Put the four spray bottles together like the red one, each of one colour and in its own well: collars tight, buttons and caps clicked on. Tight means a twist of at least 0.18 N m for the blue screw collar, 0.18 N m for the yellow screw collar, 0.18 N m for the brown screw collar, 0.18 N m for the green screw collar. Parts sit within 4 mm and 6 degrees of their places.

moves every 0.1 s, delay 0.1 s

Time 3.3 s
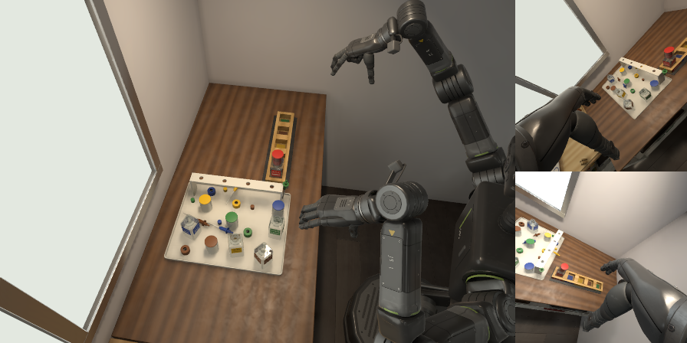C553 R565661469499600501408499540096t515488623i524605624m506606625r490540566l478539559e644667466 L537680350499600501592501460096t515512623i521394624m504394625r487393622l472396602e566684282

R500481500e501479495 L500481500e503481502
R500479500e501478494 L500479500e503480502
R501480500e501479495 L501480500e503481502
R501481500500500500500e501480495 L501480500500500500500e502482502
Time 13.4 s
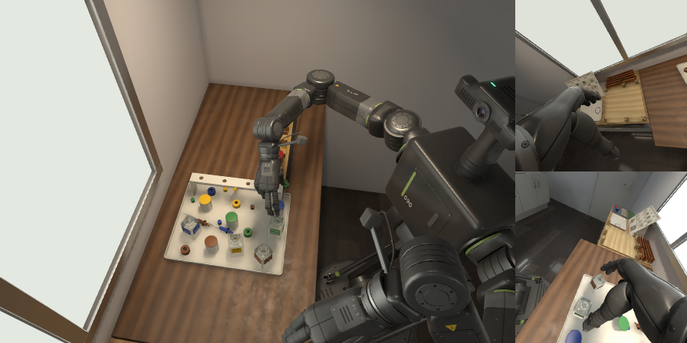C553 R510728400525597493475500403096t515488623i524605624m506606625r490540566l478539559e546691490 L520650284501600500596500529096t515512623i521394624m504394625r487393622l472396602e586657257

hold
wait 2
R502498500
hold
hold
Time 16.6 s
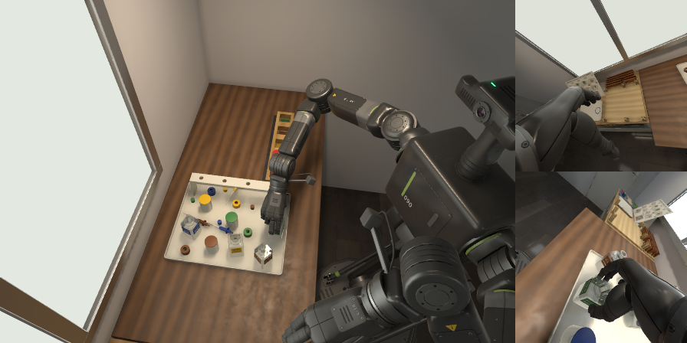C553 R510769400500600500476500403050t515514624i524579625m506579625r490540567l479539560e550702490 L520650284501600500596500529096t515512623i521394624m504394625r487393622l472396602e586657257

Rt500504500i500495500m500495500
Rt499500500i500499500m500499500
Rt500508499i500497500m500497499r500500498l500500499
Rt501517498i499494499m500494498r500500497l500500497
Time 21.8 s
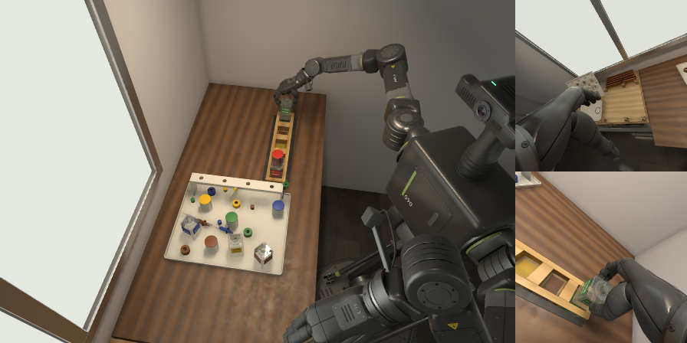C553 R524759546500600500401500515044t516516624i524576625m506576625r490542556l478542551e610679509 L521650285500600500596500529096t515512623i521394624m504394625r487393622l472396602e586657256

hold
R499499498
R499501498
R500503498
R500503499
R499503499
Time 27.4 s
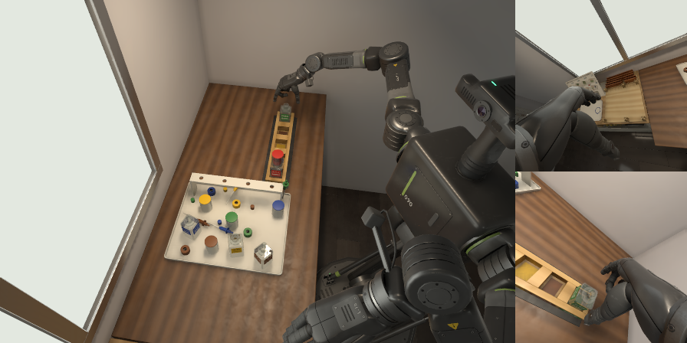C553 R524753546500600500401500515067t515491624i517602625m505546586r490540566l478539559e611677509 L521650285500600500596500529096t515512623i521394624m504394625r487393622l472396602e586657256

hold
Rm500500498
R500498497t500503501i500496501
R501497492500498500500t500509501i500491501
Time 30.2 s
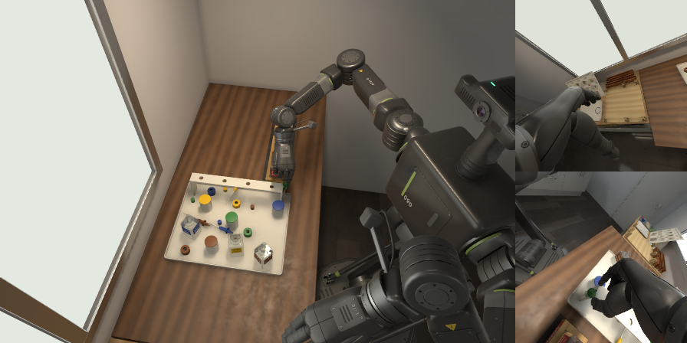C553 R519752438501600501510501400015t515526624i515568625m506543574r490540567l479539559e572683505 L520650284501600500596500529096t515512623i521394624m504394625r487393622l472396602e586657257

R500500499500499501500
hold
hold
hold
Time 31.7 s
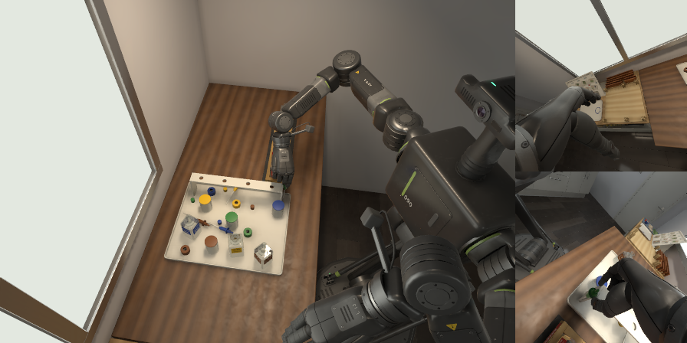C553 R519757438500600500511500401014t515526624i515567625m506543574r490540567l479539559e571683505 L520650285500600500596500529096t515512623i521394624m504394625r487393622l472396602e586657257

R501507500t500505500i500495500
R501502499t500504500i501495500
R501500499500499500500t500504500i501495500
R501499499500500500500t500504500i500501500
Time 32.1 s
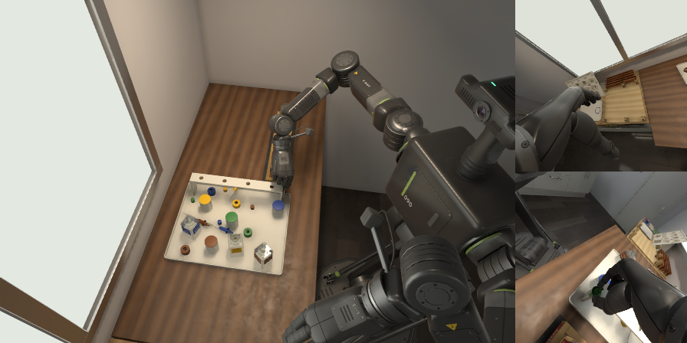C553 R519759438500600500512500401006t515532625i516561626m506543574r490540567l479539559e570683504 L520650284500600500596500529096t515512623i521394624m504394625r487393622l472396602e586657257

Rt500503499i500497499r500500499
Rt500509497i501490497m500500498r500501498l500501499
Rt500509497i501489497m500500497r500500497l500500498
R500500500t501508497i502490497m500500497r500500497l500500497
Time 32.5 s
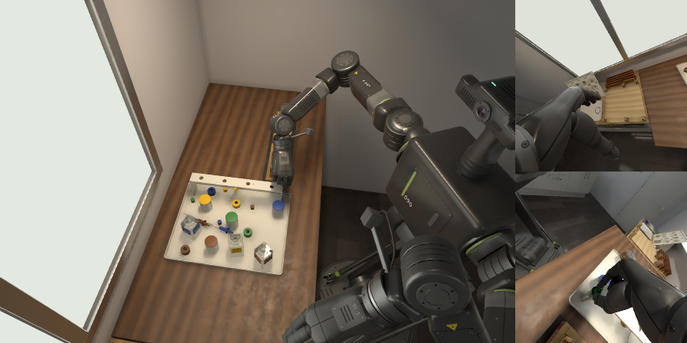C553 R519759438500600500511500401000t515535623i516558625m506543572r490540565l479539558e570683504 L520650284500600500596500529096t515512623i521394624m504394625r487393622l472396602e586657257

Rt501509498i502490497m500500497r500500497
Rt501510497i502489496m500500497r500500497l501501498
R502497503500502500500t501511497i502488496m500500497r500500497l501501498
R505494508500504500500t501513496i502486495m500500497r500500497l500501498
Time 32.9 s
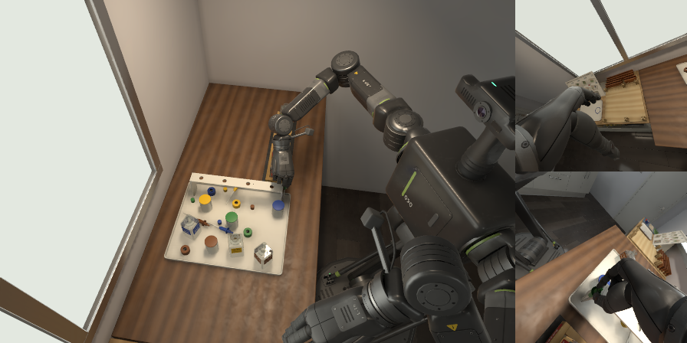C553 R519759438500600500510500401000t515536624i517558625m507544569r491540561l479540555e571683505 L520650284500600500596500529096t515512623i521394624m504394625r487393622l472396602e586657257

R509489518500507500500
R514485527500510499500t502515495i502484494m500500497r499501498l500500498
R517481537500513499500e547495511
R517480544500515499500
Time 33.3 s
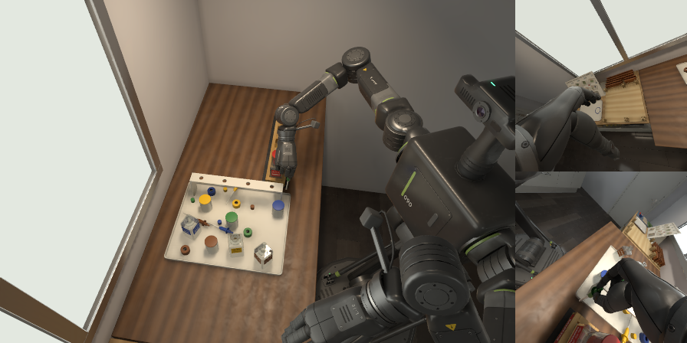C553 R524754449501600500497500400000t515536624i516557625m507544565r490541558l479540553e585681508 L520650284501600500596500529096t515512623i521394624m504394625r487393622l472396602e586657257

R515481549500517499500m500501498r500501498l500501499
R513482552500517499500
R511483552500516499500
R508483552500516499500
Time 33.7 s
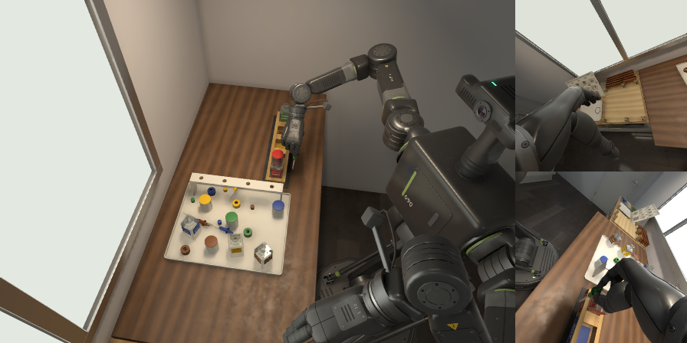C553 R530746471501600499473499404000t516536624i516557625m507545564r490541557l478541552e605679509 L521650285500600500596500529096t515512623i521394624m504394625r487393622l472396602e586657257

R505484552500516499500m500500499r500501499l500501499
R503484553500515499500
R501485554500514499500e512501498
R499485554500514499500e506503499
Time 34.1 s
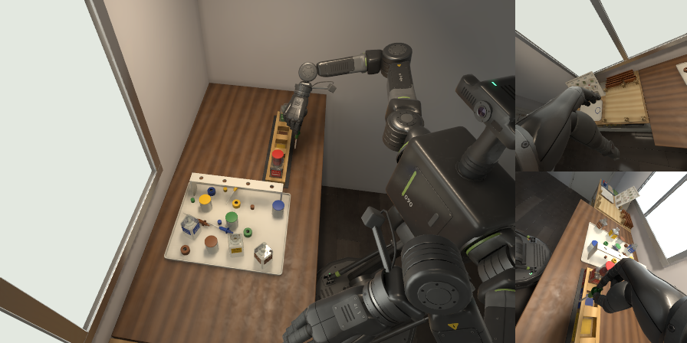C553 R532740493502600498452499412000t516536624i516557625m507545563r490542556l478542551e613678508 L521650285500600500596500529096t515512623i521394624m504394625r487393622l472396602e586657257

R497486552500514499500
R495486554500514499500
R493487553501513499500
R492487553501513499500
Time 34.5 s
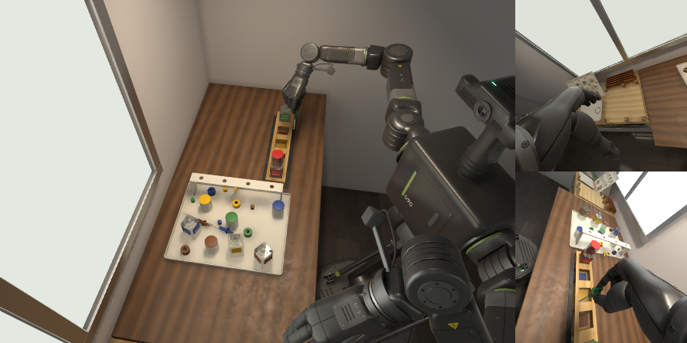C553 R530735516503600496436499423000t516536624i516558625m507545563r490542556l478542551e611679509 L521650285500600500596500529096t515512623i521394624m504394625r487393622l472396602e586657257

R491488552500512499500
R491489552500512499500
R490491546501511499500
R491493539501509500500
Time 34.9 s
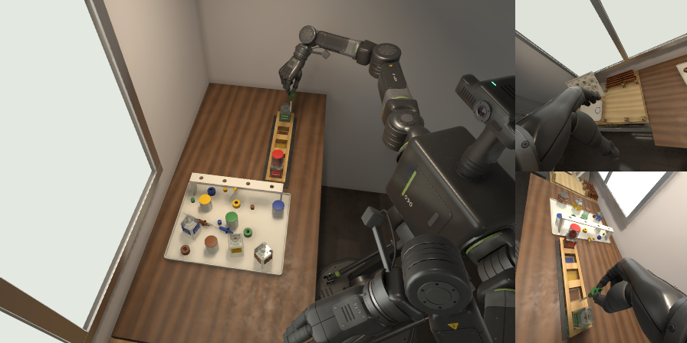C553 R526730538503600495423499436000t516536624i516558625m507545563r490542556l478542551e600679510 L520650285500600500596500529096t515512623i521394624m504394625r487393622l472396602e586657257

R493495527501506500500
R496497516501504500500
R498498506
R499498501
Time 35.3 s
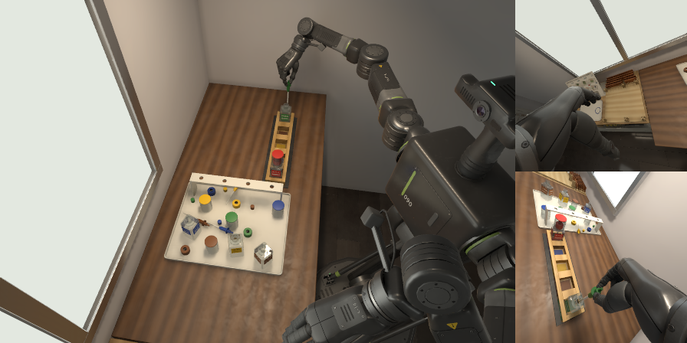C553 R524729546502600495419499441000t516536624i516558625m507545563r490542556l478542551e592680509 L520650285500600500596500529096t515512623i521394624m504394625r487393622l472396602e586657256

hold
hold
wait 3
R500499498
hold
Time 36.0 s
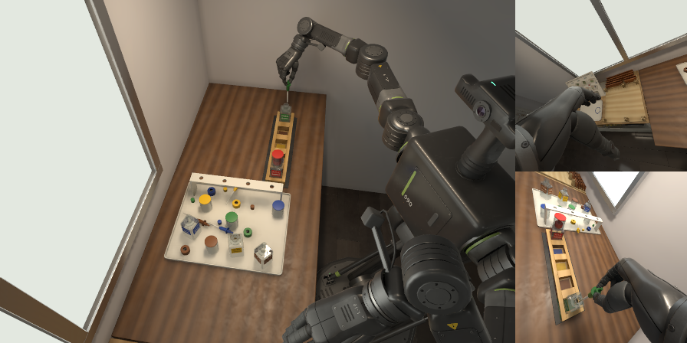C553 R524729546502600496419499441000t516536624i516558625m507545563r490542556l478542551e592680509 L520650285500600500596500529096t515512623i521394624m504394625r487393622l472396602e586657256

hold
hold
R500500499499500501500
R500501499498500502500
R500503499498500503500
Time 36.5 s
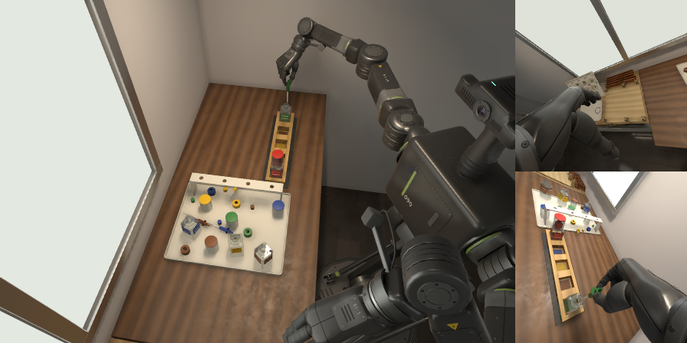C553 R524730546501600494419498441000t516536624i516558625m507545563r490542556l478542551e592680509 L520650285500600500596500529096t515512623i521394624m504394625r487393622l472396602e586657256

R500504499498500502500
R501504499498500502500
R500504499
R500505499
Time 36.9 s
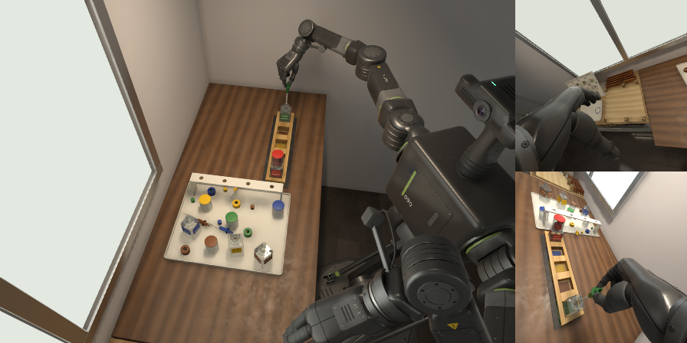C553 R524732546498600492420494441000t516536624i516558625m507545563r490542556l478542551e591681509 L520650285500600500596500529096t515512623i521394624m504394625r487393622l472396602e586657256

R500505498
R500505498
R500504499
R500504499
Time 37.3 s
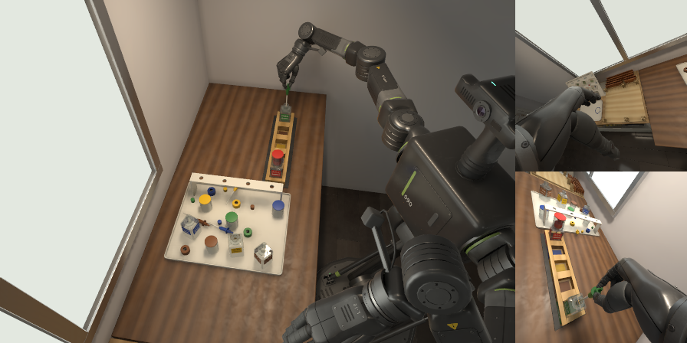C553 R524735546498600492420494441000t516536624i516558625m507545563r490542556l478542551e591682509 L520650285500600500596500529096t515512623i521394624m504394625r487393622l472396602e586657256

R500505499
R500505498
R500505498
R500504499
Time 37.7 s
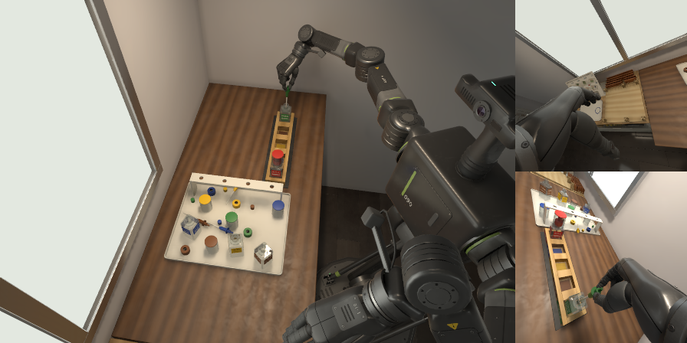C553 R524737546498600492420494441000t516536624i516558625m507545563r490542556l478542551e591682509 L520650285500600500596500529096t515512623i521394624m504394625r487393622l472396602e586657256

R500503499
R499502499
hold
hold
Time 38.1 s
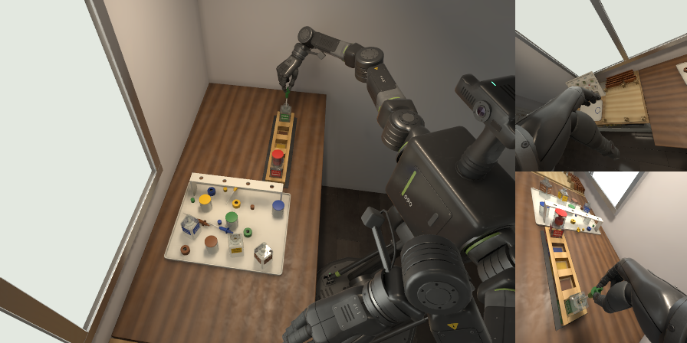C553 R524739546498600492420494441000t516536624i516558625m507545563r490542556l478542551e590682509 L520650285500600500596500529096t515512623i521394624m504394625r487393622l472396602e586657256

hold
R501503498
R501508498
R500514499
R500517499
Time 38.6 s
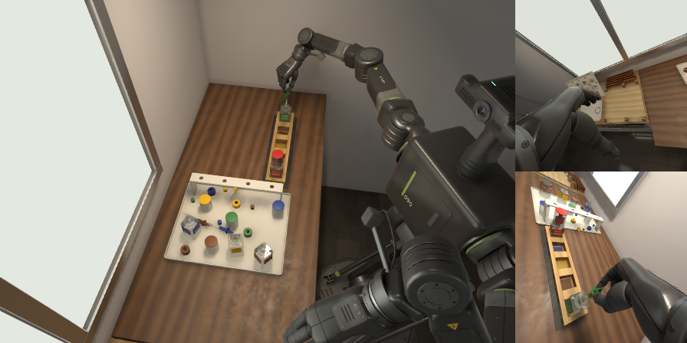C553 R524741546498600492420494441000t516536624i516558625m507545563r490542556l478542551e590683509 L520650285500600500596500529096t515512623i521394624m504394625r487393622l472396602e586657256

R500517499
R500515499
R500513499e495509498
R500512498e495509500
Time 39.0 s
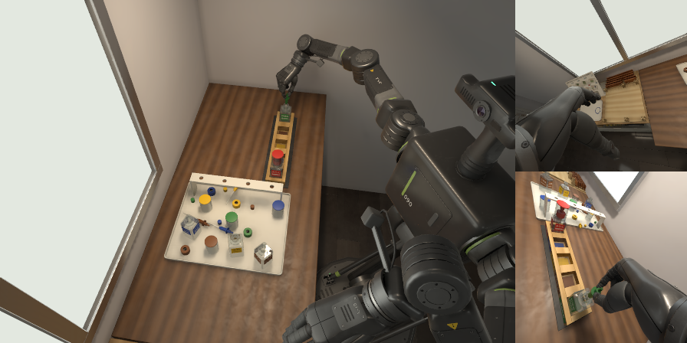C553 R524749546498600492420494441000t516536624i516558625m507545563r490542556l478542551e587686509 L520650285500600500596500529096t515512623i521394624m504394625r487393622l472396602e586657256

R500512498e496508499
R500512499e494506498
R500510499e494506499
R500508499e496505498
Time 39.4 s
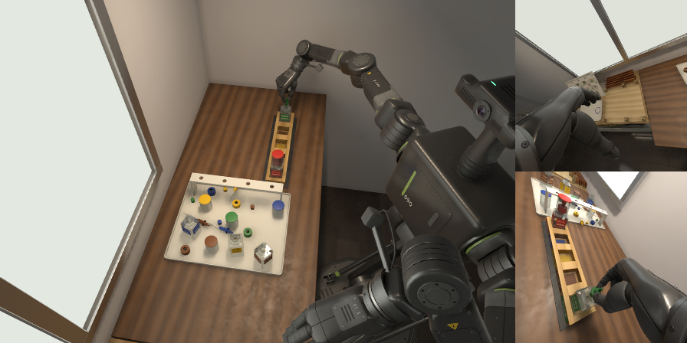C553 R524754546498600492420494441000t516536624i516558625m507545563r490542556l478542551e585688508 L520650285500600500596500529096t515512623i521394624m504394625r487393622l472396602e586657256

R500505498e498504499
R500503498e499503499
R501501498e500503500
hold
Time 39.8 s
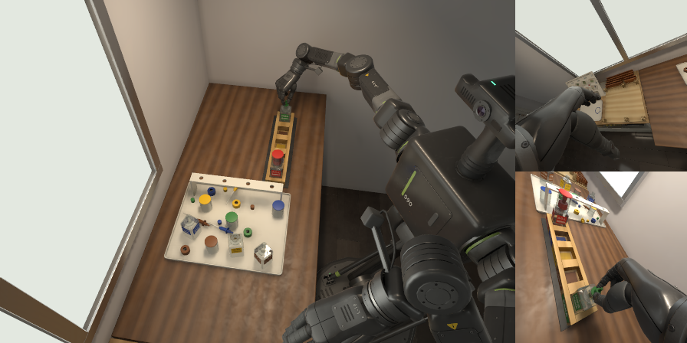C553 R524757546498600492420494441000t516536624i516558625m507545563r490542556l478542551e585690508 L520650285500600500596500529096t515512623i521394624m504394625r487393622l472396602e586657256

hold
hold
Rt500507498i501491497
R501500499501499500500t499500500i500499500
Rt500499500i500501500
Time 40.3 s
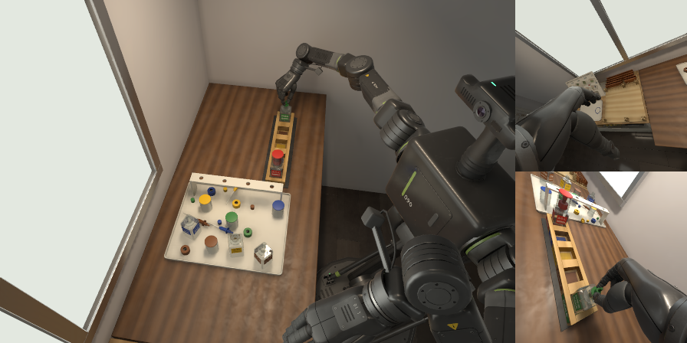C553 R524757546498600492420494441000t515536624i516558625m507545563r490542556l478542551e585690508 L520650285500600500596500529096t515512623i521394624m504394625r487393622l472396602e586657257

R501500499500501499500t500498500i500502500e502506500
Rt500497500i500502500e502505500
Rt500497500i499502500
R500497499t500493501i499505500m500499504r500500503l500498503
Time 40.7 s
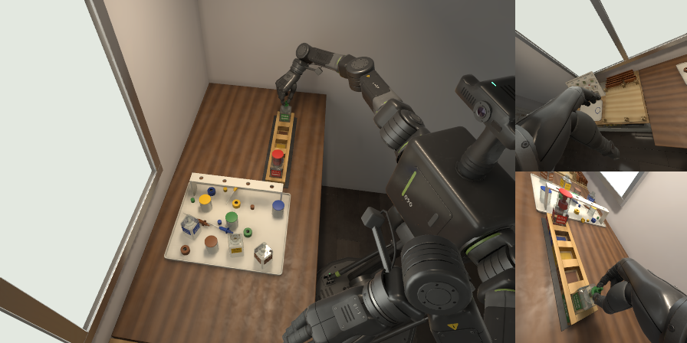C553 R524757546499600492419494441003t515535623i516560625m507545563r490542556l478542551e585691508 L520650285500600500596500529096t515512623i521394624m504394625r487393622l472396602e586657257

R500493498t500492501i499506500r500499504l500499503
R502489495t500495501m500498505r500498507l500499503e512500502
R505487492t500499500i500501500m500500506l501498504e521502502
R508487485r500500504
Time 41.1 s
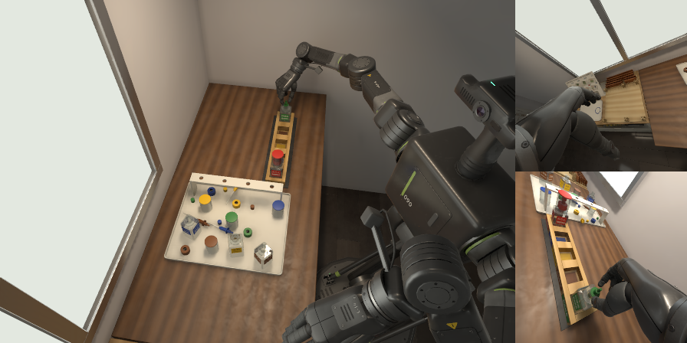C553 R524754546499600492419494441012t515527625i515566625m507543568r490540562l478541554e590691509 L520650285500600500596500529096t515512623i521394624m504394625r487393622l472396602e586657256

R512490480m499501504r500500502l501499503
R511493480r500500502
R508496485m500500502l500500502
R504498491m500500502r500500501
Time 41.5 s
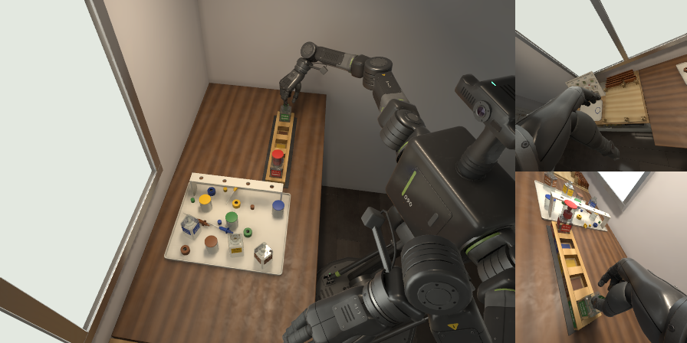C553 R529751539499600492419495441012t515528624i515566625m506544573r490540565l479539558e603691509 L521650284500600500596500529096t515512623i521394624m504394625r487393622l472396602e586657256

hold
hold
hold
hold
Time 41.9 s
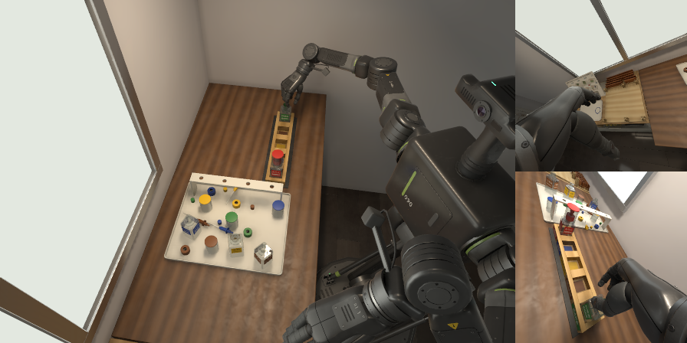C553 R529751538499600492419494441011t515528624i515566625m506543574r490540566l478539559e604692509 L520650285500600500596500529096t515512623i521394624m504394625r487393622l472396602e586657257

Rt500496501i500506501m500500504
Rt499484502i501517502m499505522
Rt499470501i504529501m498528543
Rt500469499i507531498m497551543
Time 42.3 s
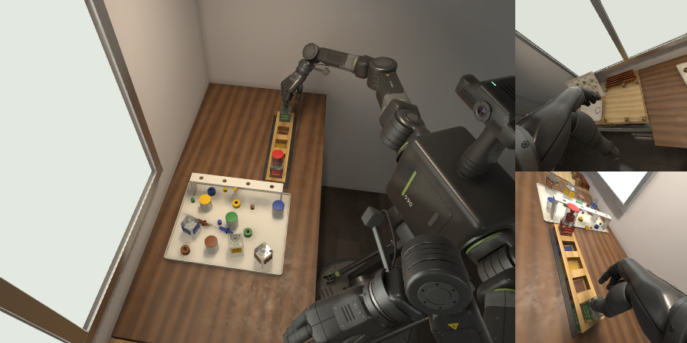C553 R529751538499600492419494441040t514512626i516584628m505550601r490540566l478539559e604692509 L521650285500600500596500529096t515512623i521394624m504394625r487393622l472396602e586657257

Rt501476497m501554525
Ri505510497m502532505
Rm502515500
hold
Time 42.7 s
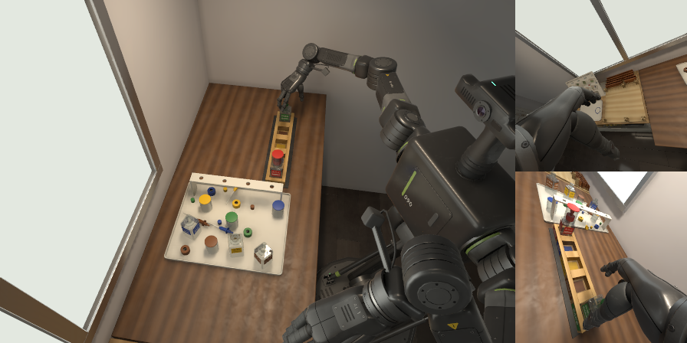C553 R529751538499600492419494441096t515488623i523603625m506603625r490540566l478539559e604692509 L520650285500600500596500529096t515512623i521394624m504394625r487393622l472396602e586657257

hold
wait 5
R496498494500501500500t500509502i500499500m501496500
R491496487500503500500t500514502i500493500m501491500
R483495475501505500500t499515501i500492500m500489500
